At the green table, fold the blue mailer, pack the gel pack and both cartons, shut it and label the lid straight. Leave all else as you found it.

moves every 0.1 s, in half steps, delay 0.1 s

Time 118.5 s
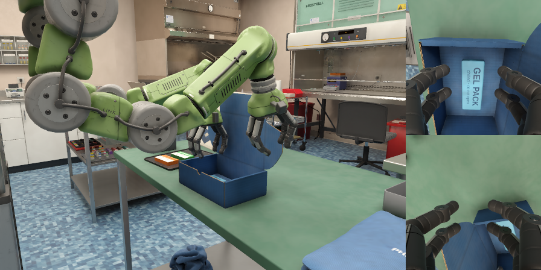C514 R544554443523596516406526478039t518473647i518528646m482527647r482472647e470534404 L502573501500600500582500557065t519541646i518459646m482459646r482541646e428528484

L437498588502498501500
L438498586500498503500
L438498586500496503500
L441498589502496501500
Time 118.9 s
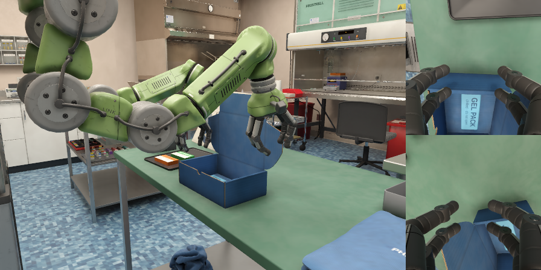C514 R544554443523596516406526478039t518473647i518528646m482527647r482472647e470534404 L489573520500600499581500559065t519541646i518459646m482459646r482541646e421528489

L449500592
L459498594502498501500
L471500598502496501500
L486500602
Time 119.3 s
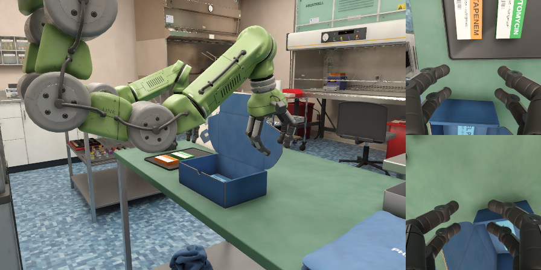C514 R544554443523596516406526478039t518473647i518528646m482527647r482472647e470534404 L479573540500600499580500560065t519541646i518459646m482459646r482541646e419527495

L495502604503496500500
L501506598t500502500i500498500m500498500r500502500e531480563
L502530581503496500500
L501550558
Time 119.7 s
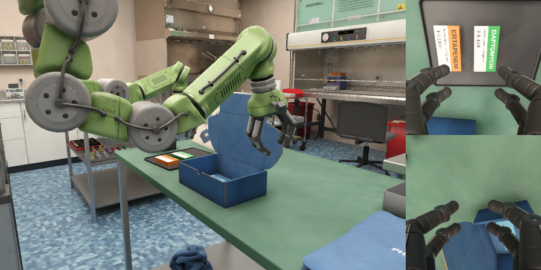C514 R545554443523596516406526478039t518473647i518528646m482527647r482472647e470534404 L477574562500600499578501562066t519541646i518459646m482459646r482541646e424524508

L500540530
hold
L501498496501500498500
hold
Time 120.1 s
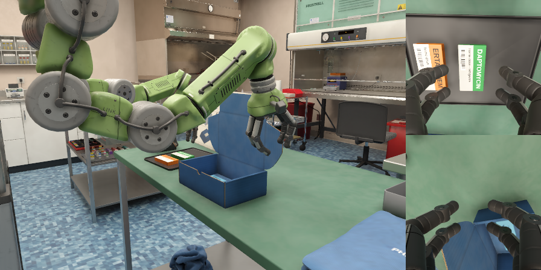C514 R544554443523596516406526478039t518473647i518528646m482527647r482472647e470533404 L478581571500600500577500563069t519543646i518458646m482458646r482542646e426525513

L500504497t500497500i500503500m500503500r500497500e502514501
L498524496i500505500m500505500r500495500e501524498
L498546493t500493500i500510500m500510500r500490500e498524496
L499552492t500499500i500502500m500502500r500498500
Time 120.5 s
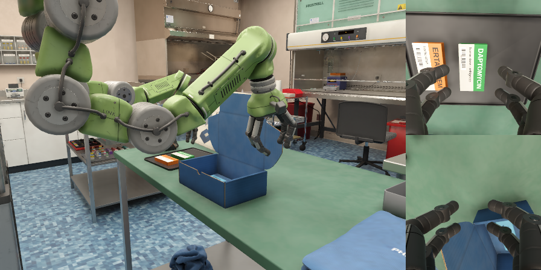C514 R544554443523596516406526478039t518473647i518528646m482527647r482472647e471534404 L478583570500600500577500563064t519541646i518460646m482460646r482540646e426528513

L499552492i500498500m500498500r500501500
L498542496
L497532498m500498500r500502500
L498516499
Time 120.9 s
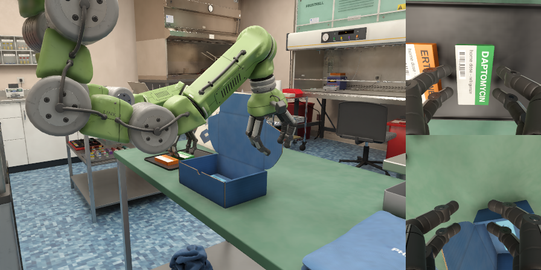C514 R544554443523596516406526478039t518473647i518528646m482527647r482472647e471534404 L478594569500600500577500563061t519539646i518462646m482462646r482538646e426532512

hold
hold
Lt500497500i500503500m500503500r500497500
Lt500492500i500508500m500508500r500492500
Lt500499500i500502500m500502500r500498500
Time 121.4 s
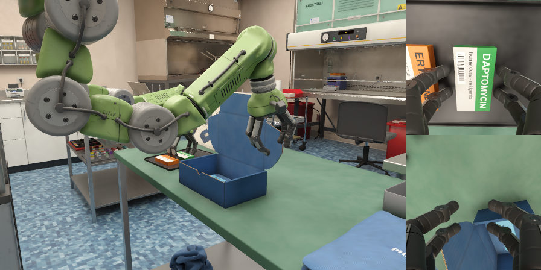C514 R544554443523596516406526478039t518473647i518528646m482527647r482472647e471534404 L478596569500600500577500563059t519538646i518462646m482462646r482537646e426533512

Lt500496499i500507499m500507499r500493499
Lt500493499i500511498m500511498r500489498
Lt500492499
Lm500510499r500490499
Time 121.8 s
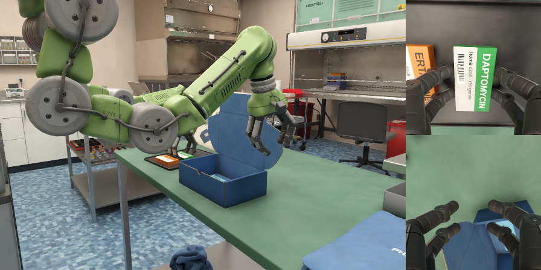C514 R544554443523596516406526478039t518473647i518528646m482527647r482472647e471534404 L478596569500600500577500563048t519532646i518469646m482468646r482532646e426533512

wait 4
L500500497
L498500496
L498500496
hold
hold
L500468497
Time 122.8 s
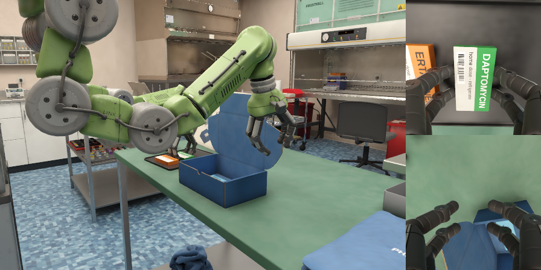C514 R544554443523596516406526478039t518473647i518528646m482527647r482472647e471534404 L478596569500600500577500563047t519532646i518469646m482468646r482532646e425533511

L500436497
L500418497
L498420489
L498426466
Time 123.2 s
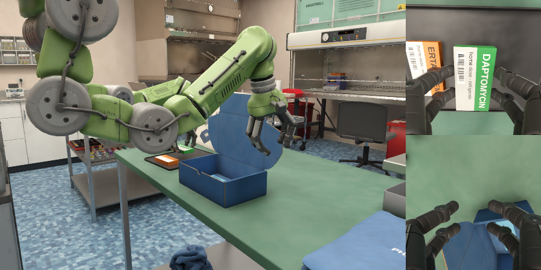C514 R544554443523596516406526478039t518473647i518528646m482527647r482472647e471534404 L478586568500600500577500563047t519532646i518469646m482468646r482532646e425529511

L496438442499502502500
L495462416499504502500
L495484399
L503496390499504502500
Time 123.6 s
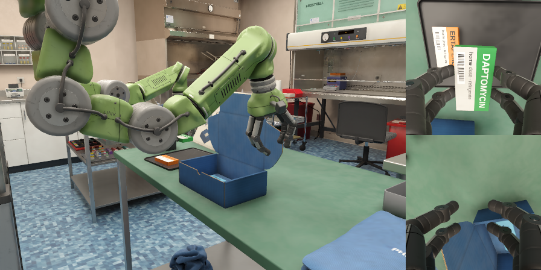C514 R544554443523596516406526478039t518473647i518528646m482527647r482472647e471534404 L477573558500600500578499562047t519532646i518469646m482468646r482532646e422526504

L513498390500504500500
L526502395500504500500
L540502400497504500500
L552502404497504500500
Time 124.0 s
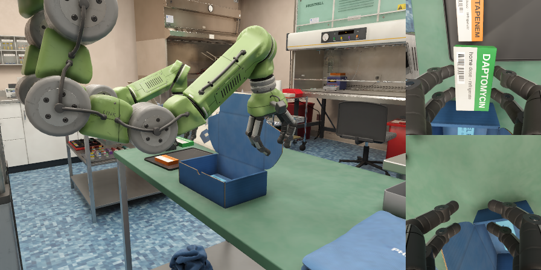C514 R544554443523596516406526478039t518473647i518528646m482527647r482472647e471534404 L479573535500600501580499560047t519532646i518469646m482468646r482532646e417529492

L557502407
L558502409500502500500
L560500410498504499500
L558500409
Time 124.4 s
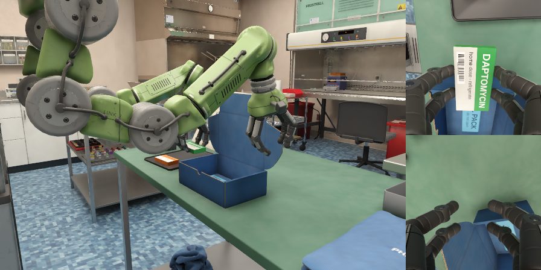C514 R545554443523596516406526478039t518473647i518528646m482527647r482472647e471534404 L491573515500600501581500559047t519532646i518469646m482468646r482532646e422530487

L558498409498502499500
L560498410
L557504413498504499500
L547526427
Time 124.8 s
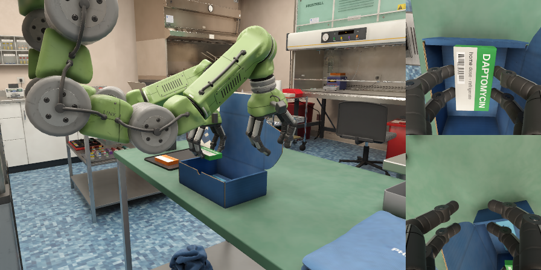C514 R544554443523596516406526478039t518473647i518528646m482527647r482472647e471534404 L502573498499600501582500557047t519532646i518469646m482468646r482532646e431530482

L535550446e525516484
L520570470
L506576489
L498560499
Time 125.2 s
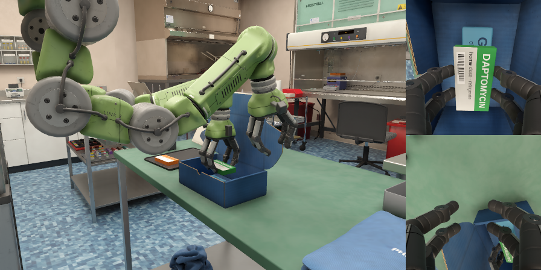C514 R545554443523596516406526478039t518473647i518528646m482527647r482472647e471534404 L512583483499600500583501556047t519532646i518469646m482468646r482532646e437533478

L496538502
L496518502
L497506500
hold
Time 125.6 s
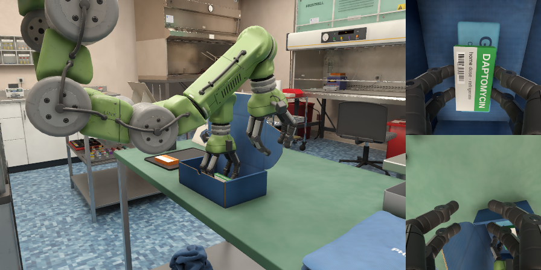C514 R544554443523596516406526478039t518473647i518528646m482527647r482472647e471534404 L513592483500600500583500556047t519532646i518469646m482468646r482531646e436537478

hold
Lt500496500i500506500m500507499r500493499
Lt500499500i500502500m500502500r500498500
Lt500501500i500499500m500499500r500501500
Lt500501500m500499500r500501500
Lt500502500i500498500m500498500r500502500
Lt500503500i500498500m500498500r500502500
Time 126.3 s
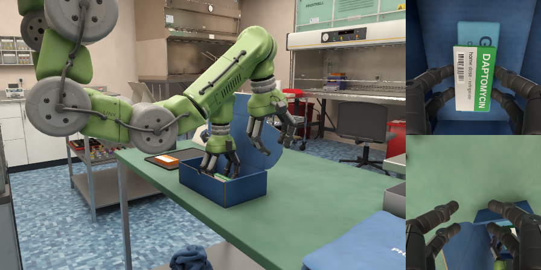C514 R544554443523596516406526478039t518473647i518528646m482527647r482472647e471534404 L513592483500600500583500556050t519534646i518467646m482467647r482533646e436537478

Lt500506500i500494500m500494500r500507500
Li500493500m500493500r500509500
Lt500504500
Lr500503500
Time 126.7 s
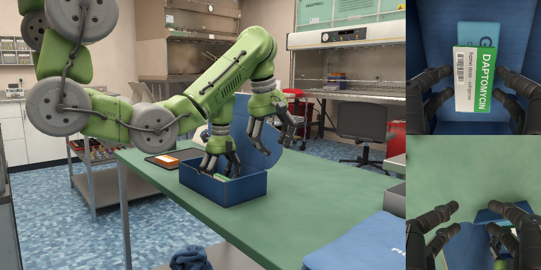C514 R545554443523596516406526478039t518473647i518528646m482527647r482472647e471534404 L513592483500600500583500556060t519539646i518462646m482462647r482539646e436537478

L497494500
L497470500
L495444504
L489420514r500499500
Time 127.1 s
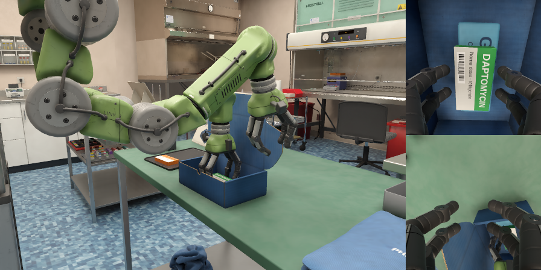C514 R545554443523596516406526478039t518473647i518528646m482527647r482472647e471534404 L513590483500600500583500556065t519541646i518460646m482459647r482542646e436536478

L478416529
L461440553
L445472574502498501500
L437490585500496503500
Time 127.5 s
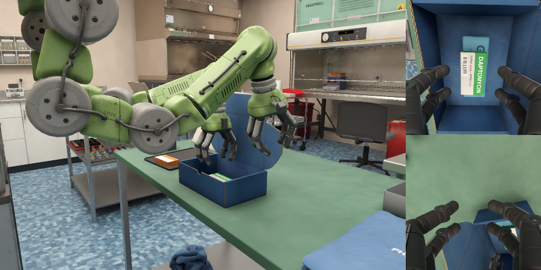C514 R545554443523596516406526478039t518473647i518528646m482527647r482472647e471534404 L508575489501600500583499556065t519541646i518460646m482459647r482541646e433530480

L436498589
L437500588500496500500
L435500587
L437500585502498501500
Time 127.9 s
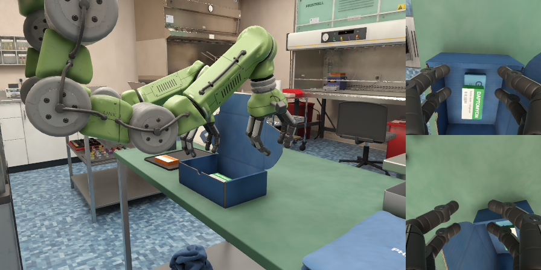C514 R544554443523596516406526478039t518473647i518528646m482527647r482472647e471534404 L496574508501600500581500558065t519541646i518460646m482459647r482541646e424531485

L437500585500496503500
L437500585
L438500586502496501500
L438500586
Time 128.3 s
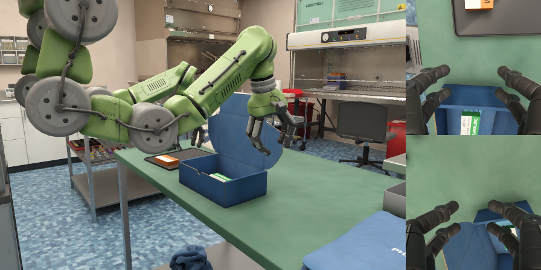C514 R544554443523596516406526478039t518473647i518528646m482527647r482472647e471534404 L483574526500600499580500560065t519541646i518460646m482459647r482541646e417530490

L437498585502498501500
L437498585502498501500
L439504582502496501500t500502500i500498500m500499500r500501500
L450528567
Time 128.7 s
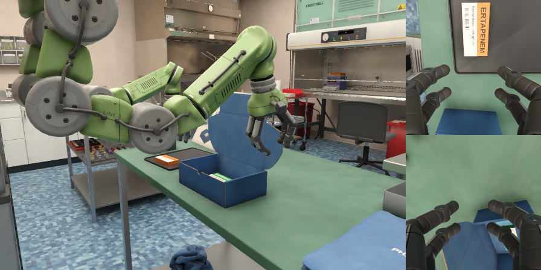C514 R544554443523596516406526478039t518473647i518528646m482527647r482472647e471534404 L470574545500600500579500561065t519541646i518460646m482459647r482541646e414529495

L464548548
L482538524m500499500r500501500
L494514505
hold
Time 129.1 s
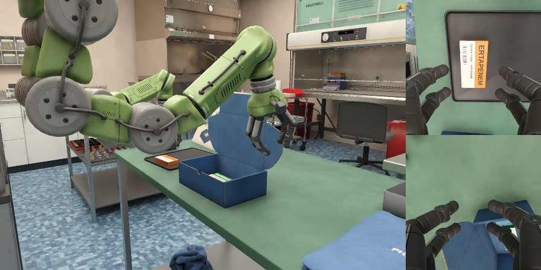C514 R544554443523596516406526478039t518473647i518528646m482527647r482472647e471534404 L462581556500600499578501562068t519542646i518458646m482458647r482542646e413532499

hold
hold
hold
L497522500t500499500i500502500m500502500r500498500e498504499
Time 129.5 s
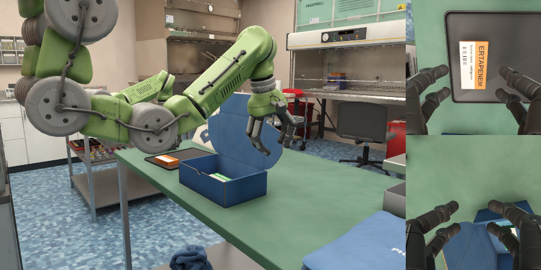C514 R544554443523596516406526478039t518473647i518528646m482527647r482472647e471534404 L462581556500600500578500562068t519542646i518458646m482458647r482542646e413532498

L497544500t500495500i500507500m500507500r500493500
L496554499500498500500t500498500i500502500m500502500r500498500
L498550499t500497500i500504500m500504500r500496500
L498540499t500500501i500499500m500499500r500501500
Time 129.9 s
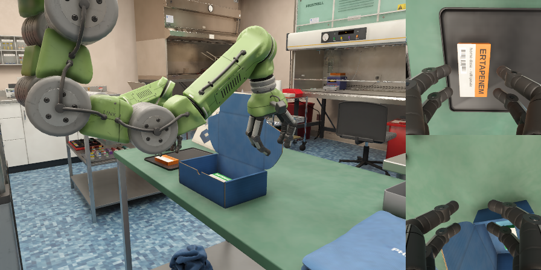C514 R544554443523596516406526478039t518473647i518528646m482527647r482472647e471534404 L462588556499600500578500562062t519540646i518461646m482461647r482538646e412535498

L498530499
L498516499
hold
Lt500500499
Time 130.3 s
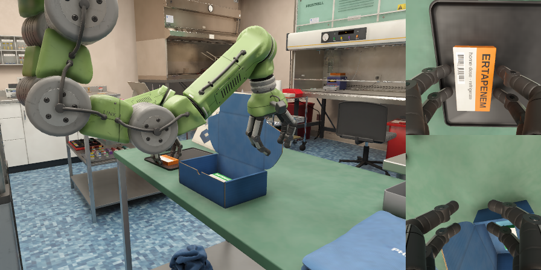C514 R544554443523596516406526478039t518473647i518528646m482527647r482472647e471534404 L462596556499600500578500563062t519539647i518462646m482462647r482538646e412538497

Lt500497499i500503500m500503500r500497500
Lt500491499i500508500m500508500r500491500
Lt500499500i500502500m500502500r500498500
Lt500495499i500508499m500508499r500492499
Lt500493499i500511498m500512498r500489498
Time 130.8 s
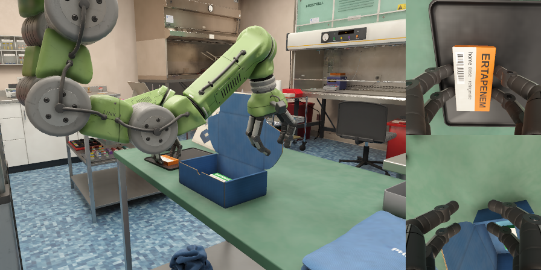C514 R544554443523596516406526478039t518473647i518528646m482527647r482472647e471534404 L462596556500600500578500563052t519534646i518466646m482466647r482534646e412538497

Lt500492499m500511498
Li500509499
hold
hold
L498466499
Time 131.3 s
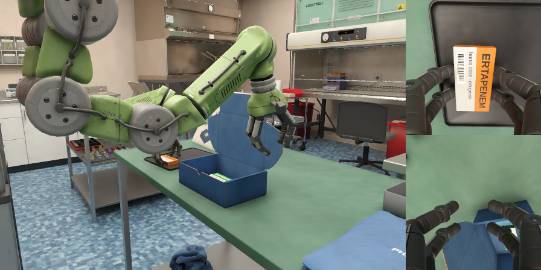C514 R544554443523596516406526478039t518473647i518528646m482527647r482472647e471534404 L462596556500600500578500563047t519532646i518469646m482468646r482532646e412538497

L498434499
L500418497
L503422490
L518428473500502500500
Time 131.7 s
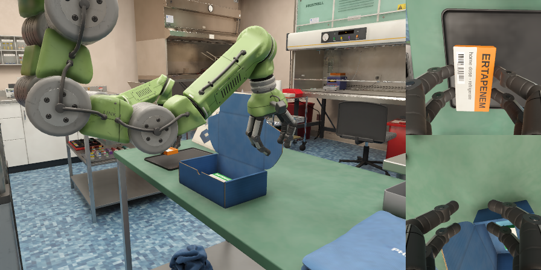C514 R544554443523596516406526478039t518473647i518528646m482527647r482472647e471534404 L462583556500600501578500563047t519532646i518469646m482469646r482532646e412534498

L533438452
L546462432
L557484417499502502500
L561498411497504500500
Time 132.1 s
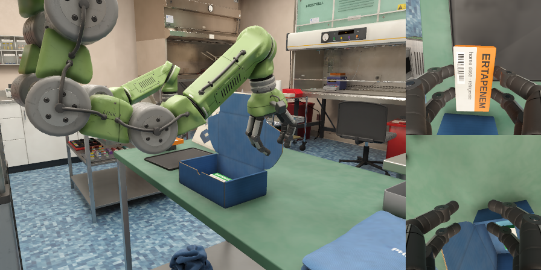C514 R544554443523596516406526478039t518473647i518528646m482527647r482472647e471534404 L470573545500600501578500562047t519532646i518469646m482469646r482532646e413529495

L563500409498504499500
L560500413
L560500413498502499500
L561500411498504499500
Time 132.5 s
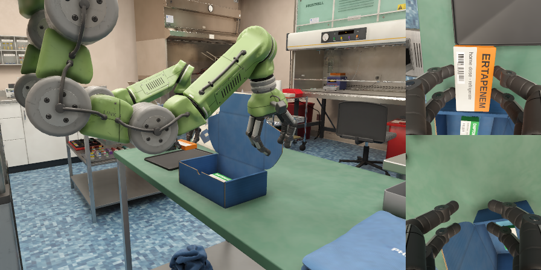C514 R544554443523596516406526478039t518473647i518528646m482527647r482472647e471534404 L483573525499600501580500560047t519532646i518469646m482469646r482532646e417530490

L561500411
L561498411498504499500
L560498413
L560500413500502497500
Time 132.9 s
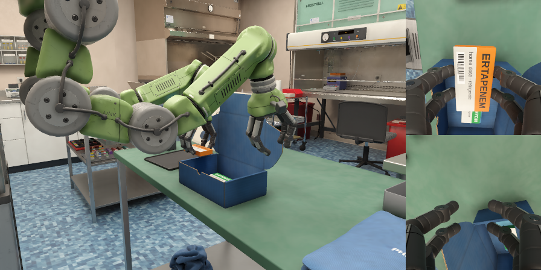C514 R544554443523596516406526478039t518473647i518528646m482527647r482472647e471534404 L497573506499600500581500558047t519532646i518469646m482469646r482532646e424530486

L560502413500502497500
L558510416498504499500e545494476
L551524425
L533548452
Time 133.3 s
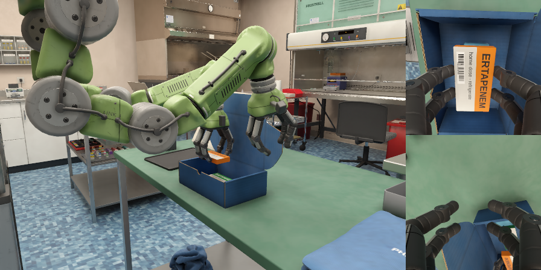C514 R545554443523596516406526478039t518473647i518528646m482527647r482472647e471534404 L509575488499600500583501556047t519532646i518469646m482469646r482532646e434530481

L514566478
L501558496
L496538502
L495518504
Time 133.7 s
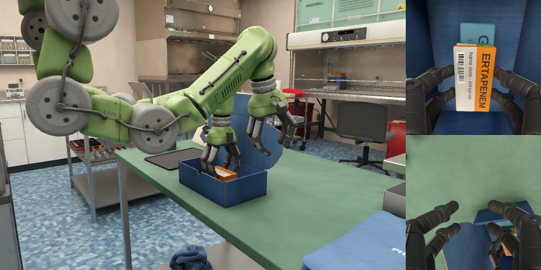C514 R545554443523596516406526478039t518473647i518528646m482527647r482472647e471534404 L513587483499600500583501556047t519532646i518469646m482469646r482532646e437534478

L496506502
hold
hold
Lt500496499i500507499m500507499r500493499
Lt500499500i500502500m500502500r500498500
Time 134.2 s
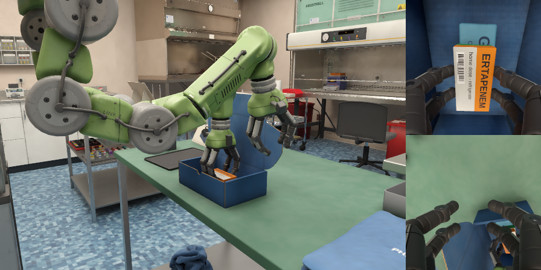C514 R545554443523596516406526478039t518473647i518528646m482527647r482472647e471534404 L513588483500600500583500556047t519532646i518469646m482468646r482532646e436536478

Lt500501500i500499500m500499500r500501500
Lt500501500i500499500m500499500r500501500
Lt500502500i500498500m500498500r500502500
Lt500502500i500498500m500498500r500502500
Lt500506500i500494500m500494500r500506500
Lt500506500i500493500m500493500r500506500
Lr500505500
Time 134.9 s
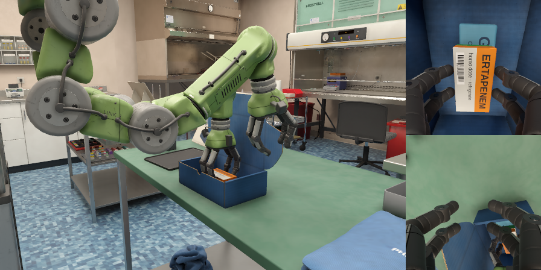C514 R545554443523596516406526478039t518473647i518528646m482527647r482472647e471534404 L513588483500600500583500556058t519538646i518464646m482463646r482537646e436536478

hold
L497494500
L499468502
L498438503t500497500i500503500m500503500r500497500
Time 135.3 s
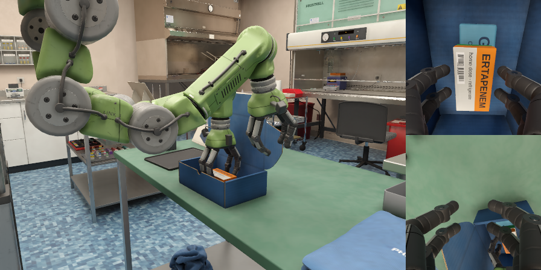C514 R545554443523596516406526478039t518473647i518528646m482527647r482472647e471534404 L513587483500600500583500556065t519540646i518460646m482460646r482540646e436536478

L492412504t500495500i500505500m500505500r500495500
L486404502m500505500
L489436502t500495500i500505500m500505500r500495500
L494476501t500495500i500505500m500505500r500495500
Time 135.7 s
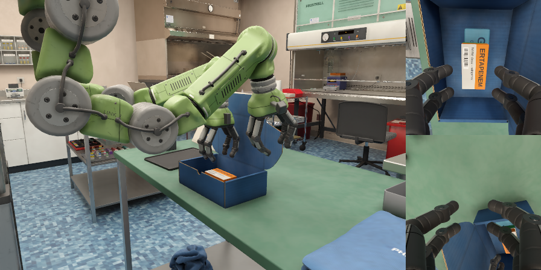C514 R545554443523596516406526478039t518473647i518528646m482527647r482472647e471534404 L511570484501600500583499556056t519536646i518464646m482464646r482536646e436528479

Lt500499500i500501500m500501500r500499500
Lt500496499i500507499m500507499r500493499
Lt500498500i500502500m500502500r500498500
Lt500498500i500503500m500504500r500497500
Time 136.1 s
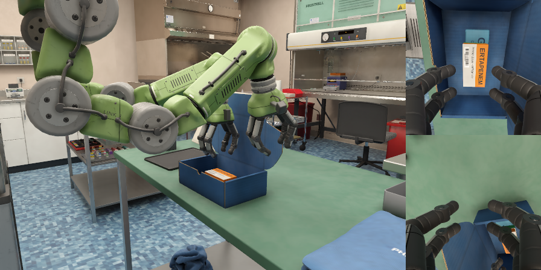C514 R545554443523596516406526478039t518473647i518528646m482527647r482472647e471534404 L511569484500600500583500556046t519531646i518469646m482469646r482531646e437527479

L496498499t500494500i500508499m500508499r500492499
L494498501t500500501i500499500m500499500r500501500
hold
hold
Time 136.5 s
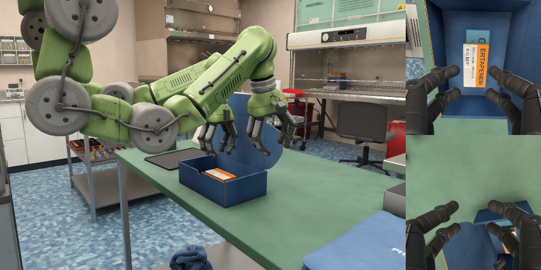C514 R544554443523596516406526478039t518473647i518528646m482527647r482472647e471534404 L511569484500600500583500556040t519529646i518472646m482472646r482528646e437527479

Li500498501
hold
B496500500
B484497500
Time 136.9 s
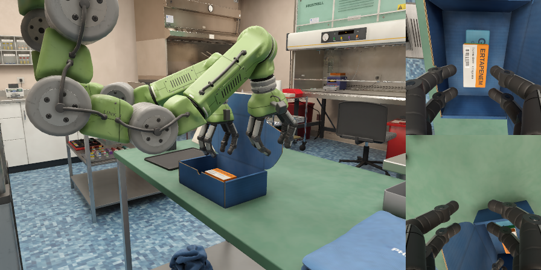C514 R545554443523596516406526478039t518473647i518528646m482527647r482472647e471534404 L511569484500600500583500556046t519530647i518469647m482469646r482531646e437527479

B471495500
B464493500
B470495500
hold
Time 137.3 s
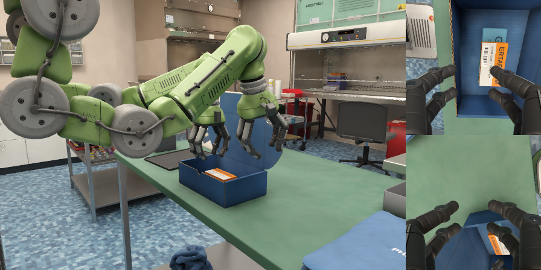C514 R535554435523596516406526478039t518473647i518528646m482527647r482472647e463534397 L502569476500600500583500556046t519530647i518469647m482469646r482531646e428527472

hold
hold
hold
hold
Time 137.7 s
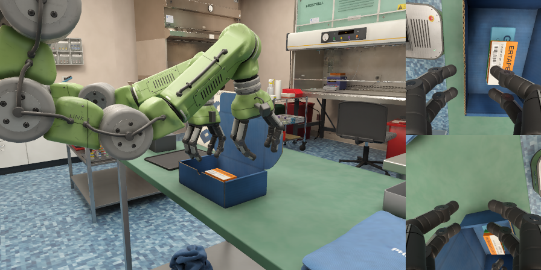C514 R535555434523596516406526478039t518473647i518528646m482528647r482472647e461534395 L501569476500600500583501556046t519530647i518469647m482469646r482531646e427527470

hold
hold
hold
hold
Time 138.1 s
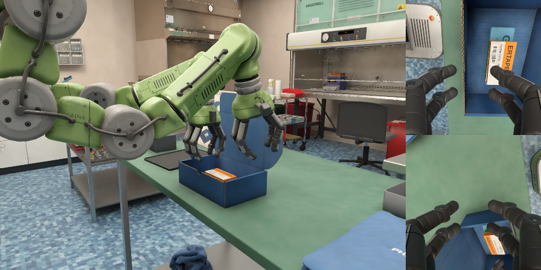C514 R533554433523596516406526478039t518473647i518528646m482528647r482472647e460534395 L500568474500600500583500556046t519530647i518469647m482469646r482531646e426527470

hold
hold
L494474535505500494500t500494500i500505500m500504501r500496501
L486446569510500487500
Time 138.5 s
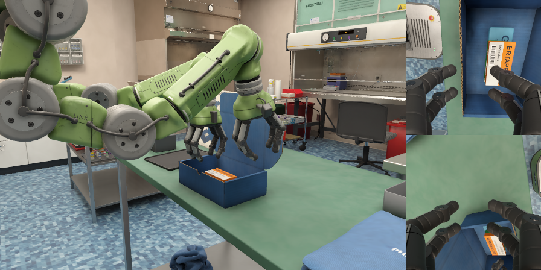C514 R535555434523596516406526478039t518473647i518528646m482528647r482472647e461534395 L501569476500600500583500556045t519530647i518469647m482469646r482531646e427527470

L485434586509500484500i500505500m500505500r500495500
R495494504498498499500t500503500i500498500m500497500r500503500 L489438589509500484500t500498499i500503499r500497499
R505476536498486496500t500503499i500497499m500496499r500504499 L492440591511500486500t500494498i500508498m500508498r500492498
R515458571495472494500t500507498i500490498m500489497r500510497 L493442590512500487500t499500500i500501500m500502500r500498500
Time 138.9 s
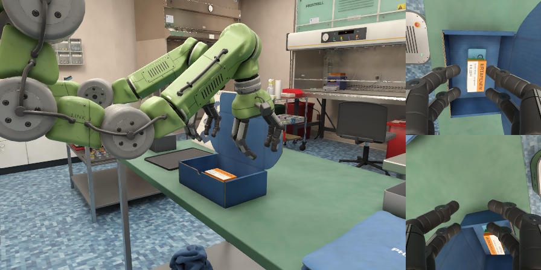C514 R534554435523596516406526477037t518474647i518527646m482526647r482474647e460534395 L499555494512599507582487556033t519524646i518475646m482474647r482526646e423524474

R518446586492466491500t501500500i500500501m500499500r500501500 L493442587512500487500t500502501
R520446587493466490500t500504499i500495499m500494499r500505499 L494442588511500486500t500503501
R531450583497472490500t500498501i500502501m500504501r500497501 L505448586511498486500
R543462577499480492500t500501501i500499501m500500501r500500501 L522460584510498487500t500497500i500503500m500503500r500498500
